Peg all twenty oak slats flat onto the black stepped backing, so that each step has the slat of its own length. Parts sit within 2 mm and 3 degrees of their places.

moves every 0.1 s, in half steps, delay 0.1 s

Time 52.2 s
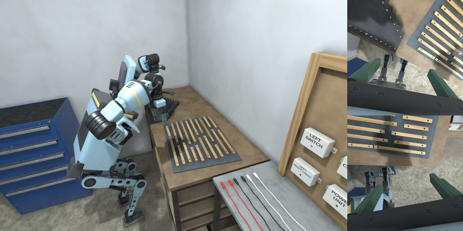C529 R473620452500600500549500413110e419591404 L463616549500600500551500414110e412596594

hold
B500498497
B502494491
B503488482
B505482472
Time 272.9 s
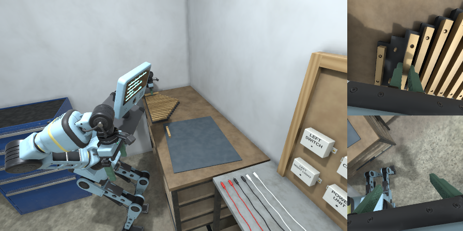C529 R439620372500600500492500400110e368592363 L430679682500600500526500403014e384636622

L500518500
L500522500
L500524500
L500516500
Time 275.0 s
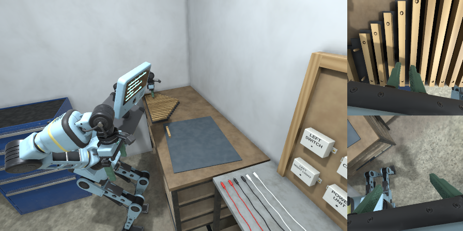C529 R439620372500600500491500400110e368591363 L437674656500600501502501400021e373632617

L530502397500530500500
L528500396499530502500e497506501
L531500395497528501500e505510506
L533500396498528499500e512508508
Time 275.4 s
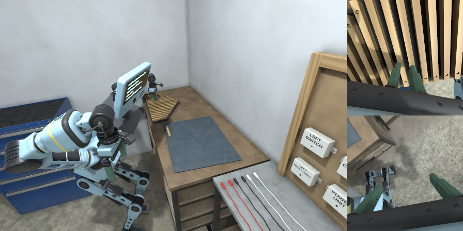C529 R439620372500600500492500400110e368591363 L445674631500600501478501402021e370632616

L537502397498530499500e525506513
L540500399498530499500e541506518
L545500403499528502500e558508525
L551500404499528502500
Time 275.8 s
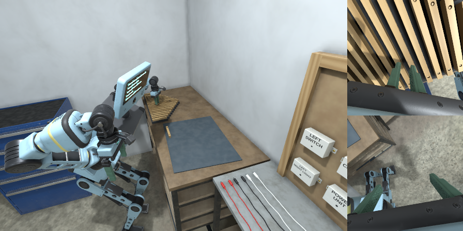C529 R439620372500600500492500400110e368591363 L452673612500600501460501408021e375633618

L556502408498528499500
L560500410498528499500
L561500411500528500500
L560500410500528500500
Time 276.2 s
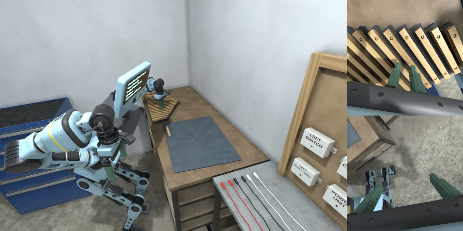C529 R439620372500600500492500400110e368591363 L465673592500600501442501419021e394636624

L556500408498528499500
L550500406498528499500
L543500403500528500500e635544474
L535500400500528500500
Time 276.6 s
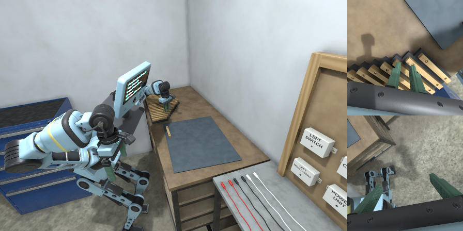C529 R439620372500600500492500400110e368591363 L476674572500600500426500433021e423646625

L527500397500530500500e615512453
L518502393500528500500e603496450
L509498392500528500500e592478447
L501500393500528500500e580462444
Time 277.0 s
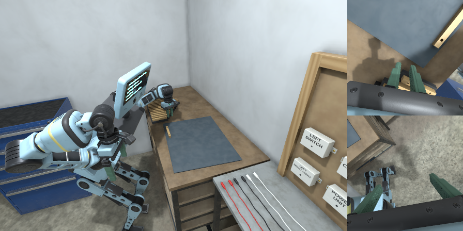C529 R440620372500600500491500400110e368592363 L482674549500600501413501450021e449649615

L493500393497528501500e570452441
L486500393497528501500e567456435
L484506404500526500500e565474431
L484518421500522500500
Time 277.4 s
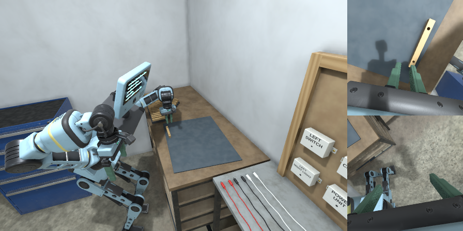C529 R439620372500600500492500400110e368591363 L480674526500600501405501470021e466640601

L487532445499516502500
L494536469497508501500
L497532486497504501500
hold
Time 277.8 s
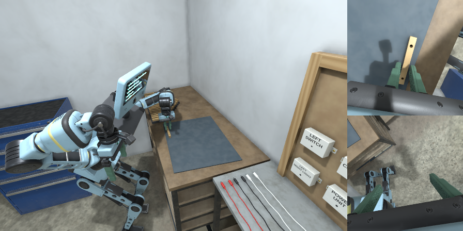C529 R440620372500600500492500400110e368592363 L478680516500600500402500479021e475641591

hold
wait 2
L499502497
L496506495
L498514496
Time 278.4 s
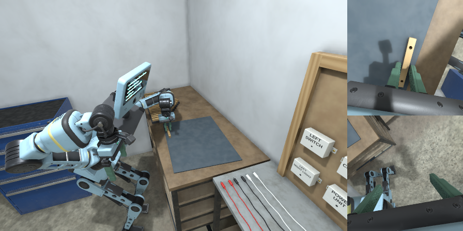C529 R439620372500600500492500400110e368592363 L478681515500600500402500480021e475643591

L499520497
L500524500
L500522500
L500514500
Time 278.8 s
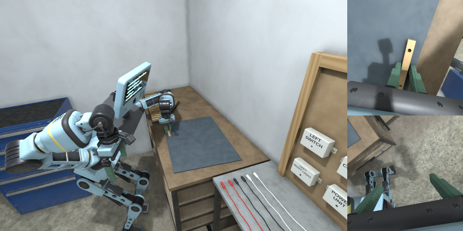C529 R439620372500600500492500400110e368592363 L478685515500600500402500480021e475645590

hold
hold
L500500500500500500479
hold
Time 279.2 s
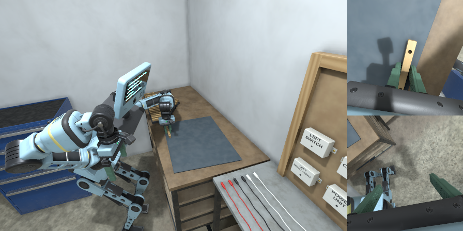C529 R439620372500600500492500400110e368592363 L478687515500600500402500480021e475646590

hold
hold
L502496501
L502472501
L499446504501498498500
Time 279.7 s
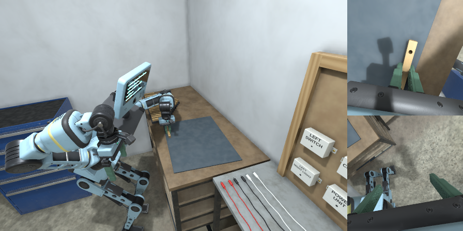C529 R439620372500600500492500400110e368592363 L478687515500600500402500480014e475646590

L504438522501494498500
L511446547500488500500e468472539
L516468579499480502500e445490566
L518488600500474500500e427504581
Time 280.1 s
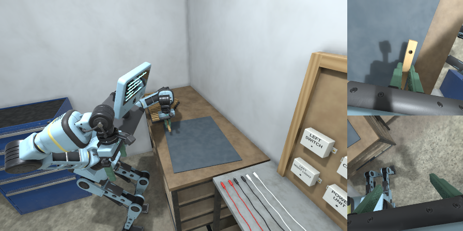C529 R439620372500600500492500400110e367591363 L479674522501600500404501473014e469639598

L514500610500472500500e415510580
L510500612500472500500
L500500612502472501500
L492500611503472499500
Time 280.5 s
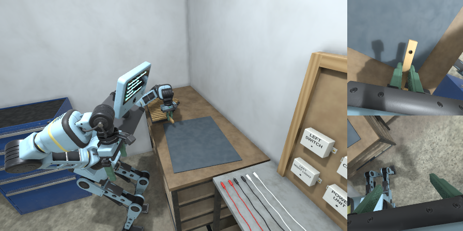C529 R440620372500600500492500400110e368591363 L482674543500600499410500456014e454642611

L483500610501472498500
L474500608500472500500
L463498606500472500500
L456500603502472501500
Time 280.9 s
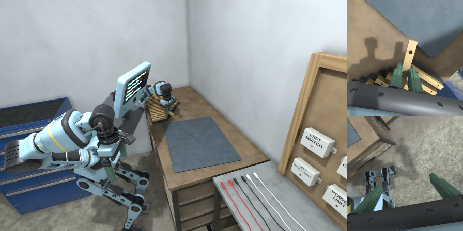C529 R439620372500600500492500400110e368591363 L477674570501600499423500436014e424645624

L449500598502472501500
L443500597500472500500e386512506
L438500593500472500500e386508496
L436500589500472500500e383490487
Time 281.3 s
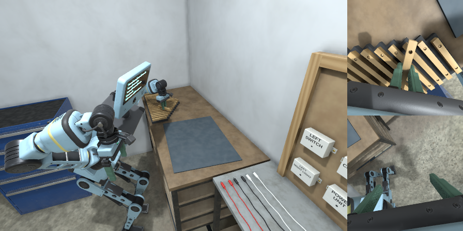C529 R440620372500600500491500400110e368591363 L467674589500600500436500423014e405646626

L436500592502470501500e384470478
L440500594502470501500e392456469
L446500596500472500500e404444463
L452500598500472500500e425434461
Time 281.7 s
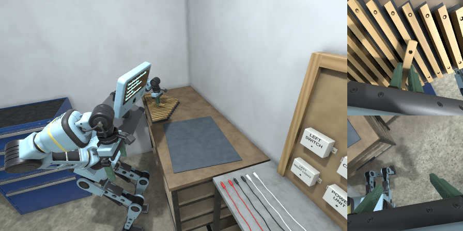C529 R439620372500600500491500400110e368591363 L453674609500600500455500411014e380641622

L458498603500472500500e449444468
L463498606502472501500
L465500607503472499500
L468502609501472498500
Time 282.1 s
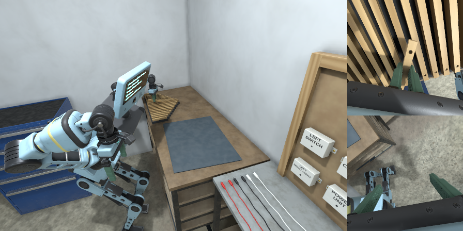C529 R439620372500600500492500400110e368591363 L443673631500600500474500403014e369630615

L468502609500472500500
L472502607500472500500e519506511
L472502607502472501500e527506514
L472502607502472501500e536506518
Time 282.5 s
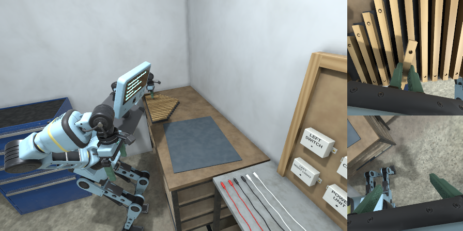C529 R439620372500600500491500400110e368591363 L436673654501600500495500400014e370630615

L472502607500472500500
L473502606500472500500
L478508592502476501500
L484514572502482501500
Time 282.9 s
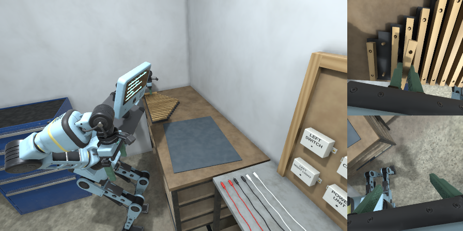C529 R439620372500600500492500400110e368592363 L428673678501600499516499401014e379630620

L491518545502488501500
L498518520
L500512507500498500500
L502506501
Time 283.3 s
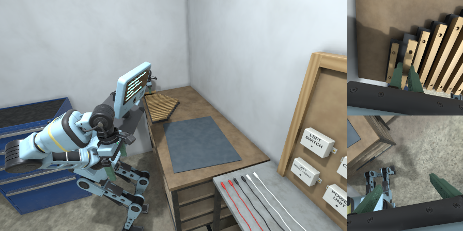C529 R439620372500600500492500400110e368592363 L425677689500600500526500403014e387632622

hold
hold
L503510499
L504518501
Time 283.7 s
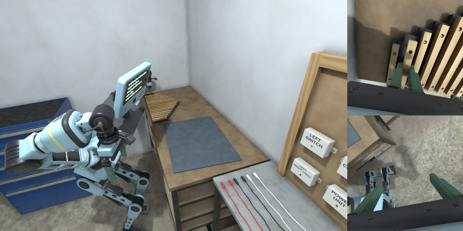C529 R439620372500600500492500400110e368591363 L425677689500600500526500403014e387633622

L504520501
L503518499
L501524498
L500534500
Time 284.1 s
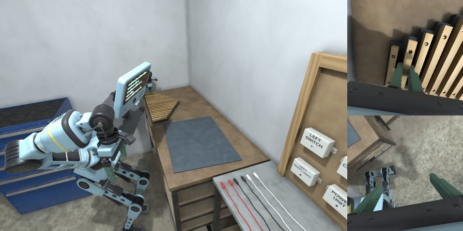C529 R439620371500600500491500400110e368591363 L426680689500600501526501403014e387634623

L500536500
hold
L501536498
hold
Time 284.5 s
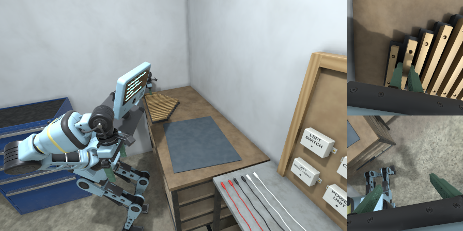C529 R439620371500600500491500400110e368591363 L426680689501600502526501404014e387634622

hold
L504516501
L503482499
L504474498
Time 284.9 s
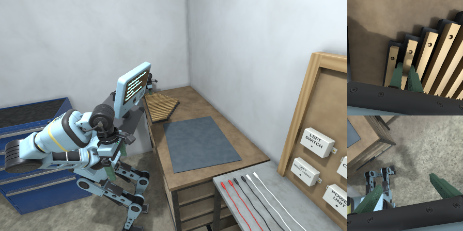C529 R439620372500600500492500400110e368592363 L425683689500600500526500403014e387635623

L503474499
L503482499
hold
hold
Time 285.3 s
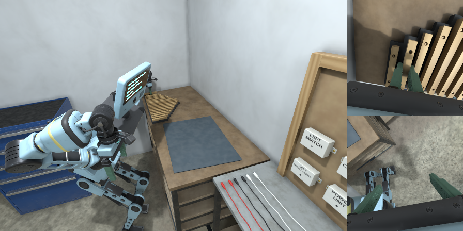C529 R439620372500600500491500400110e368591363 L426679689500600500526500403014e388633623

hold
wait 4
L496494499
L493490500
L496492499
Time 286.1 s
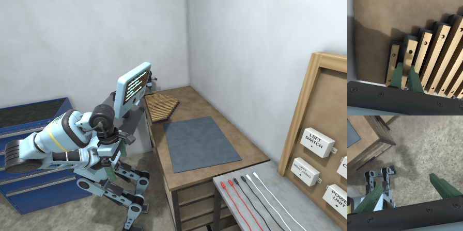C529 R440620372500600500492500400110e368591363 L425678689500600500526500403014e387633622

hold
hold
L500508500
L500514500
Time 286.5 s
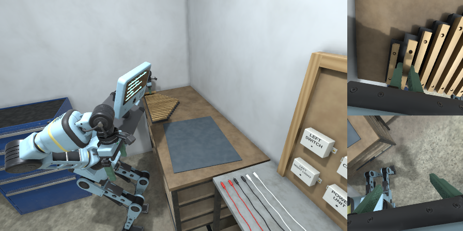C529 R439620372500600500492500400110e368591363 L425678689500600500526500403014e387633622

L502516501
L500518500
L501524498
L501528498
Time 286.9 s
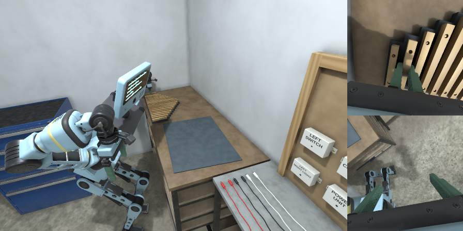C529 R440620372500600500492500400110e368591363 L425681689500600500526500404014e387634622

L500520500
hold
hold
hold
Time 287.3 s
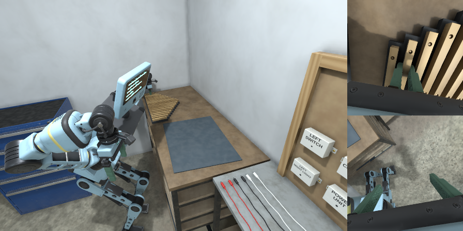C529 R439620372500600500491500400110e368591363 L425684689500600500526500404014e386635622

L501506498500500500510
L501506498500500500507
hold
L501506498
L500502500
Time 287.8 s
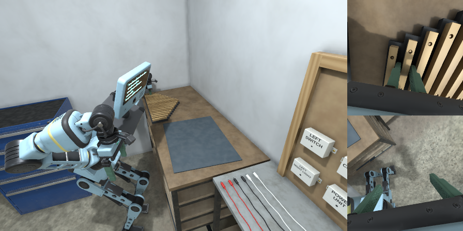C529 R439620372500600500492500400110e368591363 L425684689500600501526501404021e386635622

L500476500
L500444500
L500420500
L500412500
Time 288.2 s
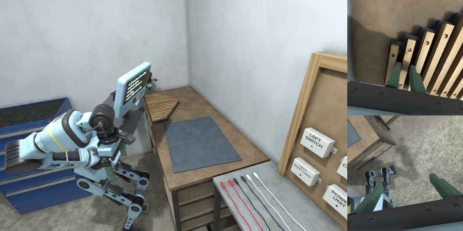C529 R439620372500600500492500400110e368591363 L425678689500600500526500404021e387633622

L500412500
L500418500
L500450500
L500484500
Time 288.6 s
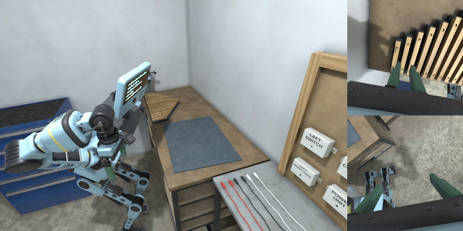C529 R439620372500600500491500400110e368591363 L425658689500600500526500404021e394625622

hold
hold
hold
hold
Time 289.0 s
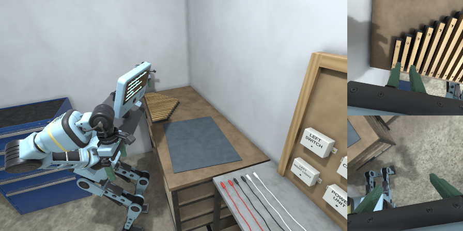C529 R439620372500600500492500400110e368591363 L425657689500600500526500404021e394625622

hold
hold
hold
hold
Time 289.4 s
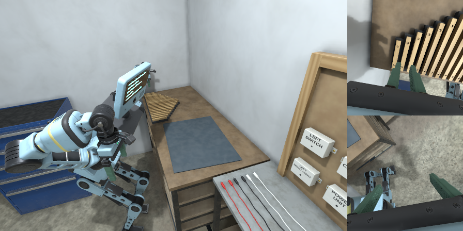C529 R439620372500600500492500400110e368591363 L425657689500600500526500404021e394625622

hold
hold
hold
hold
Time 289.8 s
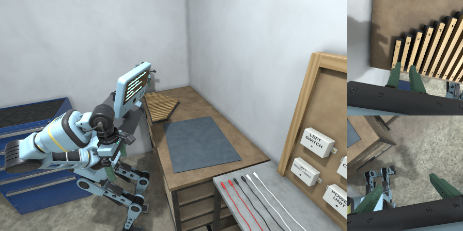C529 R439620372500600500492500400110e368591363 L425657689500600500526500404021e394625622

done
